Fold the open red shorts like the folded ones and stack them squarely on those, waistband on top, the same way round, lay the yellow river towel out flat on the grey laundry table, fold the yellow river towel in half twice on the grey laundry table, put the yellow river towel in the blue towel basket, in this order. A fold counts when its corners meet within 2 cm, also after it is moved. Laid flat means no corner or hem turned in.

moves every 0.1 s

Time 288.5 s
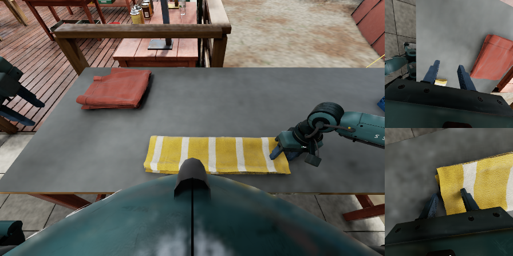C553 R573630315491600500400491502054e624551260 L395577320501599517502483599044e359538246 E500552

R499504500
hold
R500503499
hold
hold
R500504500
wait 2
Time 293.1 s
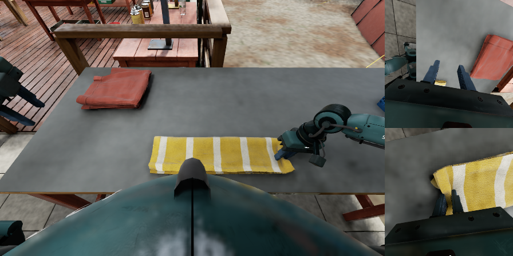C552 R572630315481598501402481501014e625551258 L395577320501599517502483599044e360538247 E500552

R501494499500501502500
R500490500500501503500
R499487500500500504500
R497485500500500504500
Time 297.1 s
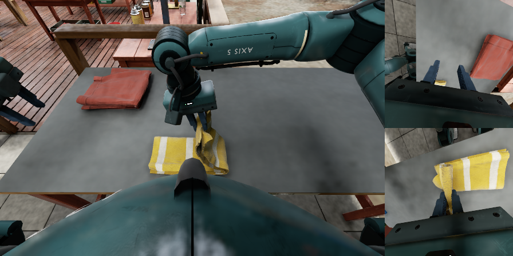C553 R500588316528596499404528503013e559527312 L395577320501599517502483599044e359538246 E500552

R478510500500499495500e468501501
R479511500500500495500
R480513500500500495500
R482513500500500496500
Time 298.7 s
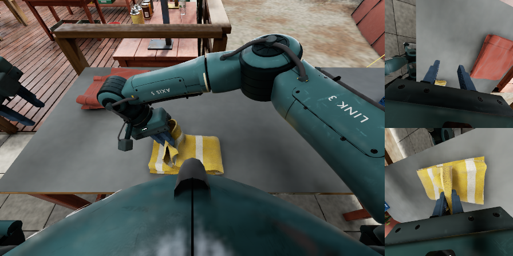C553 R477608317543590499410543502013e525539309 L395577320501599517502483599044e359538246 E500552

R499502500
hold
hold
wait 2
R498503499
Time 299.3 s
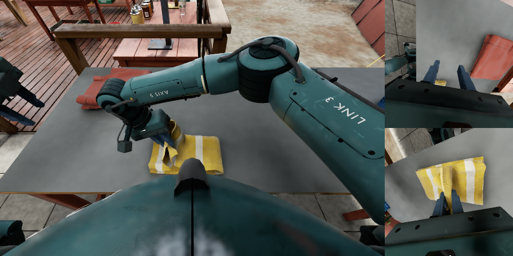C553 R477609317543590499410543502013e525540309 L395577320501599517502483599044e359538246 E500552

R497507499499500500500
R495510499
R495511499
R495512499500499501500
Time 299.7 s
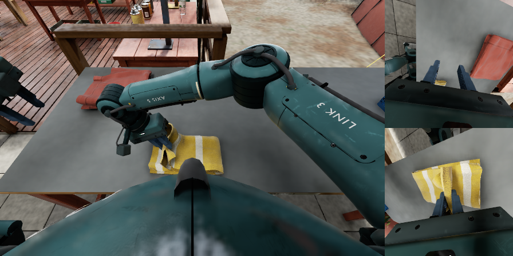C553 R475613317543590498410543502013e523542308 L395577320501599517502483599044e359538246 E500552

R496513499
R496514499
R496514499
R496513499
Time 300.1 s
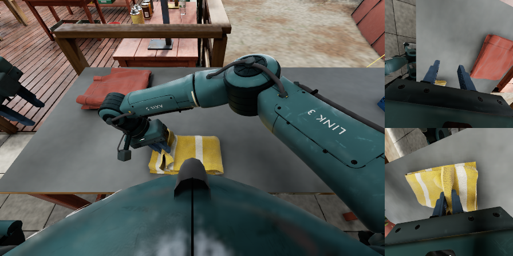C553 R473619316542591498409543501013e521546307 L395577320501599517502483599044e360538246 E500552

R497512499
R498511500
R498509500
R499505500
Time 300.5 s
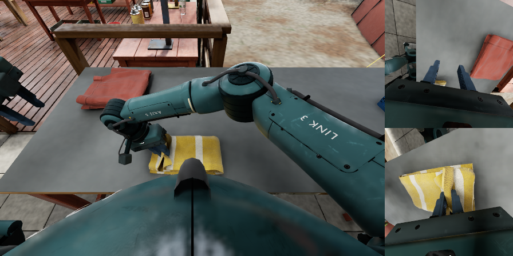C553 R472623316542591498409542501013e519549306 L395577320501599517502483599044e359538246 E500552

hold
hold
hold
R500500500500500503536
R499500500500500507500
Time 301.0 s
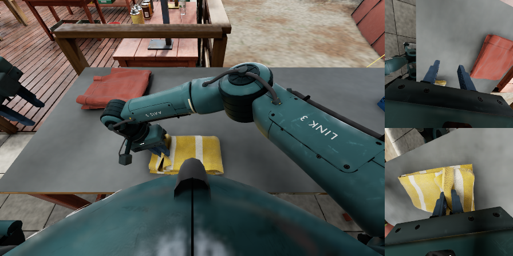C553 R472623316542591499409542501013e520549306 L395577320501599517502483599044e359538246 E500552

R499500500501501510500
R498500501501501512500
R498500501500500512500
R498500500500500512500
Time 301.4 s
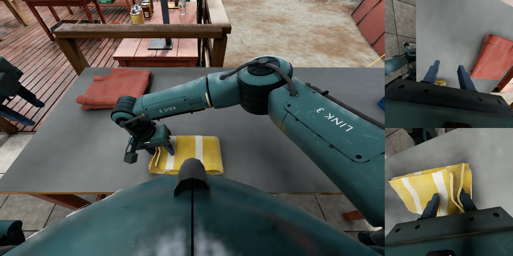C553 R472623316526597499403526502049e528547310 L395577320501599517502483599044e359538246 E500552

R499500500500500510500
R499500501500500508500
R499500500500500505500
hold
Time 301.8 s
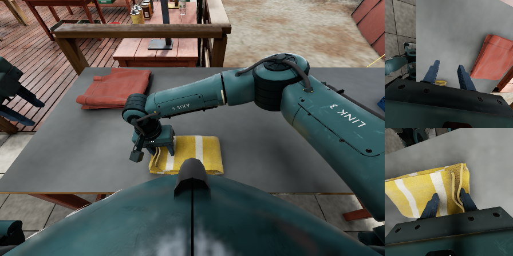C553 R471623316515599500401515502049e535547311 L395577320501599517502483599044e359538246 E500552

hold
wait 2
R497501500500500502500
R494501499500500503500
R492502498500500504500
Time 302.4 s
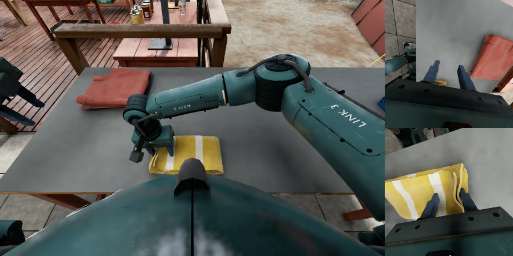C553 R470624316512599500401512502049e535548311 L395577320501599517502483599044e359538246 E500552

R490502498500500505500
R489502498500500506500
R488501498500500506500
R486502497500500507500
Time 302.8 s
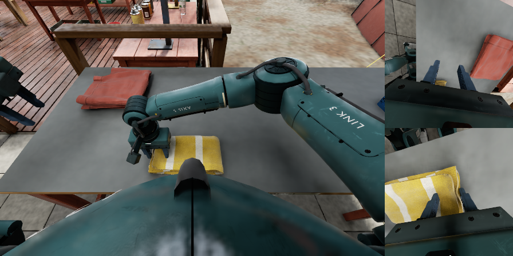C553 R465624315504600500400504502049e535549311 L395577320501599517502483599044e359538246 E500552

R484502496500500507500
R482502495500500506500
R478501494500500505500
R476501494500500504500
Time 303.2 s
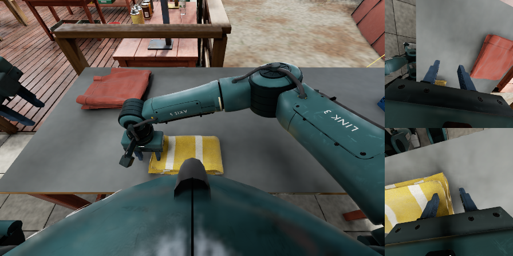C553 R458625313495600500400495502049e533551310 L395577320501599517502483599044e359538246 E500552

R476500494500500504500
R481498496501500504500
R485495497501500504500
R490486499500500504500
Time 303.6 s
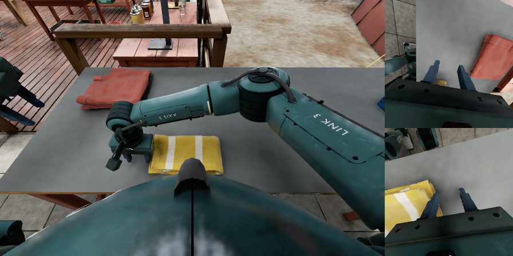C553 R449624311489599501401489502049e528552309 L395577320501599517502483599044e359538246 E500552

R494479501
R498478503
R501480503500500499500
R505482504500500498500
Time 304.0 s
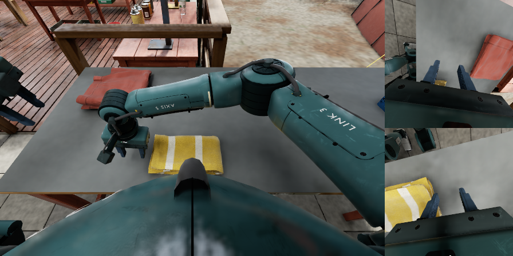C553 R448616312488599500401488502049e528548309 L395577320501599517502483599044e359538246 E500552

R508484505500500498500
R510485505500500498500
R511486505500500498500
R512488506500500498500
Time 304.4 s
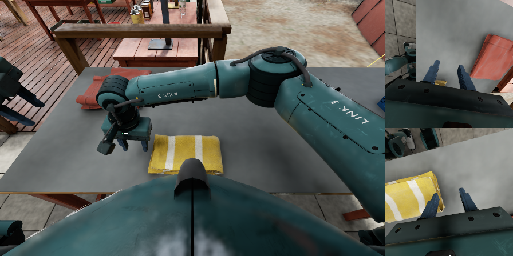C553 R451610314490600501401490502049e531544311 L395577320501599517502483599044e359538246 E500552

R512489506500500498500
R512490506500500498500
R511492505
R507496503
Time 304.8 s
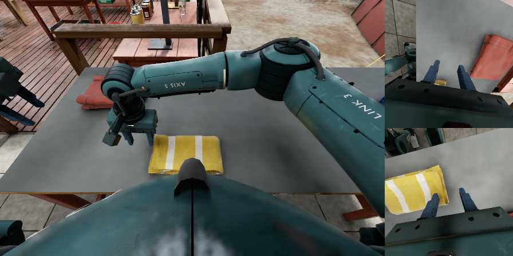C553 R457605316493600501400493502049e535541312 L395577320501599517502483599044e359538246 E500552

hold
hold
hold
R503503500
